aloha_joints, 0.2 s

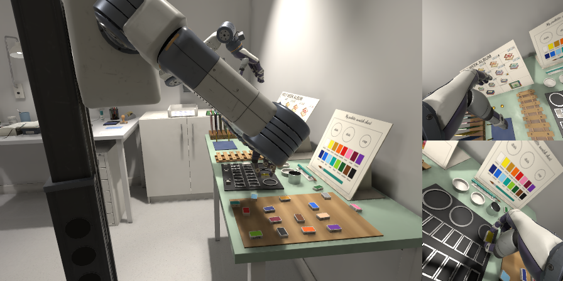R joints 46 23 -86 104 11 -92 98, 469 -44 48, -1 0 -100, 96 -29 -1, 14, tips 15 27 124, 16 67 126, 7 44 64, -10 41 57, -21 41 52. L joints 57 49 -38 113 50 -94 42, 569 258 348, 0 0 -100, -100 0 0, 96, tips 15 12 123, 21 -106 124, 4 -106 125, -13 -107 122, -28 -104 102. Torso joints 779. Base. Camera 36 -726 398, 32 91 -28, 94 -34 -3
[0.990, 0.860, -0.671, 1.964, 0.879, -1.642, 0.730, 1.00, 0.015, 0.012, 0.123, 0.021, -0.106, 0.124, 0.004, -0.106, 0.125, -0.013, -0.107, 0.122, -0.028, -0.104, 0.102, 0.797, 0.404, -1.501, 1.816, 0.190, -1.603, 1.715, 0.14, 0.015, 0.027, 0.124, 0.016, 0.067, 0.126, 0.007, 0.044, 0.064, -0.010, 0.041, 0.057, -0.021, 0.041, 0.052, 0.779, 0.000, 0.000, 0.000]

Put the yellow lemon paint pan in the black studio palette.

[0.987, 0.861, -0.670, 1.965, 0.879, -1.639, 0.730, 1.00, 0.015, 0.012, 0.123, 0.021, -0.106, 0.124, 0.004, -0.106, 0.125, -0.013, -0.107, 0.122, -0.028, -0.104, 0.102, 0.803, 0.240, -1.498, 1.686, 0.187, -1.648, 1.729, 0.00, 0.016, 0.036, 0.122, 0.017, 0.058, 0.124, 0.007, 0.045, 0.063, -0.010, 0.041, 0.057, -0.021, 0.040, 0.052, 0.780, 0.000, 0.000, 0.000]
